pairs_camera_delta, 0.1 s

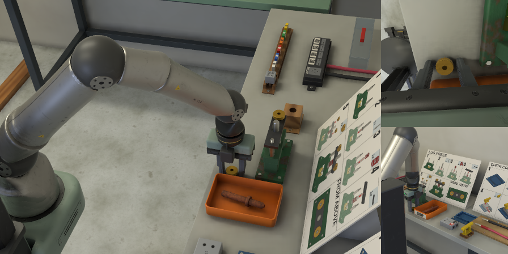R 106 111 1470, 8 71 70, 95 16 -26, 42. Base. Camera 1132, -8 -71 -70

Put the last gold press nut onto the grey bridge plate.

position x=+0 y=+0 z=+0 grip=-40
